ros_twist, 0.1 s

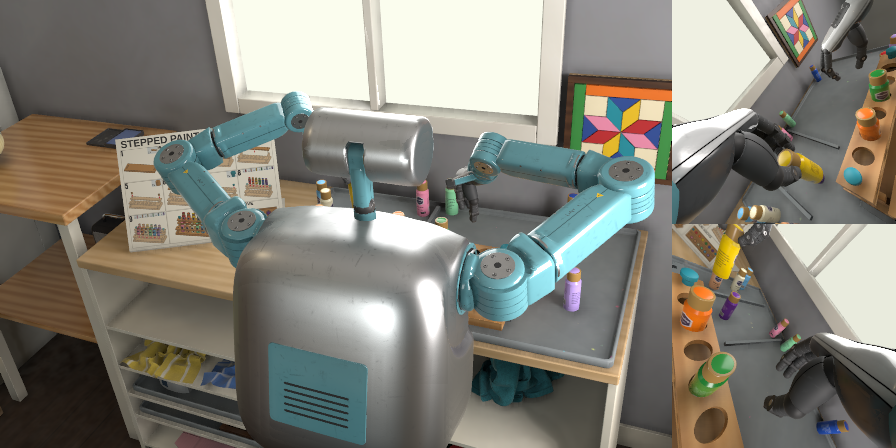R 531 -67 183, 4 -1 -100, 83 56 3, 39, tips 15 20 124, 24 74 125, 6 74 126. L 514 203 243, 0 -8 -100, -87 49 -4, 21, tips 15 -27 124, 24 -63 126, 6 -64 125. Base. Camera -887 -479 1082, 75 40 -53, 41 -91 -10

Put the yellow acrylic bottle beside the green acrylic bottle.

right_twist: {linear: {x: 0.181, y: -0.132, z: -0.046}, angular: {x: 0.01, y: -0.10, z: -0.77}}
right_gripper: {position: 0.039}
right_thumb: {thumb_x: 0.000, thumb_y: 0.000, thumb_z: 0.000}
right_index: {index_x: 0.000, index_y: 0.000, index_z: 0.000}
right_middle: {middle_x: 0.000, middle_y: 0.000, middle_z: 0.000}
left_twist: {linear: {x: 0.020, y: -0.239, z: 0.044}, angular: {x: -0.09, y: 0.03, z: -0.03}}
left_gripper: {position: 0.006}
left_thumb: {thumb_x: 0.000, thumb_y: 0.000, thumb_z: 0.000}
left_index: {index_x: 0.000, index_y: 0.000, index_z: 0.000}
left_middle: {middle_x: 0.000, middle_y: 0.000, middle_z: 0.000}
cmd_vel: {linear: {x: 0.000, y: 0.000}, angular: {z: 0.00}}
